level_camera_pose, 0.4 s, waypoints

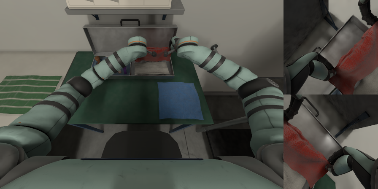R 175 378 511, 0 92 40, 0 -40 92, 0, tips 14 37 102, 18 50 104, 4 50 105. L -6 379 512, 0 92 40, 0 40 -92, 0, tips 14 -37 103, 14 -49 105, 3 -44 103. Base. Head 0 54. Camera 542, 0 88 47, 100 0 0
R544595378500592540500460592000t500500500i500500500m500500500 L499595378500592540500540408000t500500500i500500500m500500500 B500500500 E500500

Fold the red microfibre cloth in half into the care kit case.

R544597389500591541500459591000t502519490i499486494m500492496 L498597389500591541500541409000t502480490i502519492m501503498
